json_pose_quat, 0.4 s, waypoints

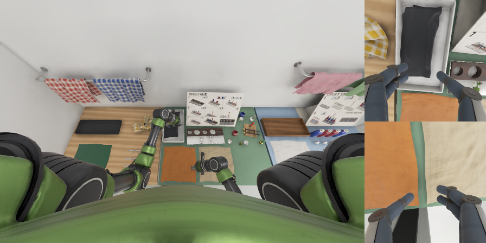R 188 -121 90, 1 -4 -100, 0 -100 4, 45, tips 0 -31 145, 12 31 146, -12 31 146. L 493 57 126, 16 2 -99, 0 -100 -2, 56, tips 0 31 146, 12 -42 147, -12 -41 146. Base. Head 0 63. Camera 95 -1 959, 46 0 -89, 0 -100 0
{"right": {"position": [0.188, -0.121, 0.090], "rotation": [0.021, 1.000, -0.002, 0.004], "gripper": 0.045, "thumb": [0.000, -0.031, 0.145], "index": [0.012, 0.031, 0.146], "middle": [-0.012, 0.031, 0.146]}, "left": {"position": [0.493, 0.057, 0.126], "rotation": [0.010, -0.997, 0.003, -0.080], "gripper": 0.056, "thumb": [0.000, 0.031, 0.146], "index": [0.012, -0.042, 0.147], "middle": [-0.012, -0.041, 0.146]}, "base": [0.000, 0.000, 0.000], "head": [0.002, 1.093]}

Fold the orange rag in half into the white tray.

{"right": {"position": [0.181, -0.068, 0.089], "rotation": [0.002, 1.000, -0.002, 0.000], "thumb": [0.000, -0.032, 0.145]}, "left": {"position": [0.428, 0.045, 0.117], "rotation": [0.001, -0.999, 0.002, -0.046], "gripper": 0.037, "thumb": [0.000, 0.024, 0.144], "index": [0.012, -0.032, 0.146], "middle": [-0.012, -0.031, 0.146]}}
